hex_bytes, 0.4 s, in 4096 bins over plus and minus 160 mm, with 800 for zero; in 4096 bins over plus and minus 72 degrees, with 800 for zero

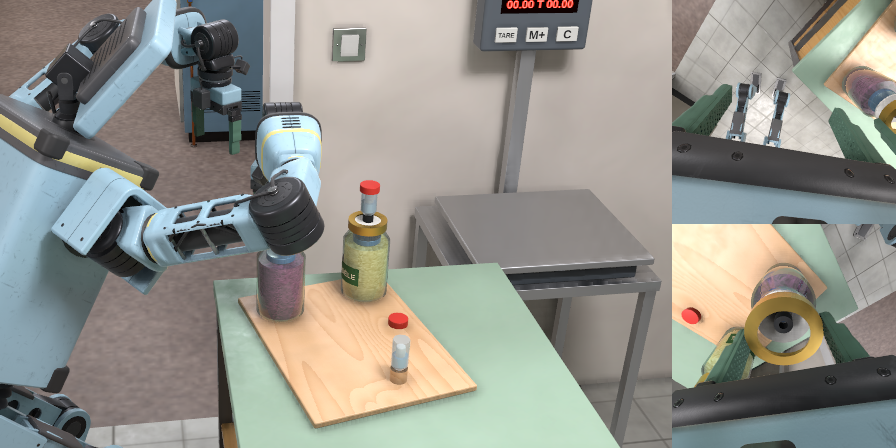R -69 888 1701, 0 100 0, -98 0 20, 77. L -213 799 1888, 0 100 0, 67 0 -74, 110. Base. Camera 1103, 2 46 89, 100 -4 0

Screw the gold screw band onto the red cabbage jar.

8057FE88380080080063A800800800800800800000800800800
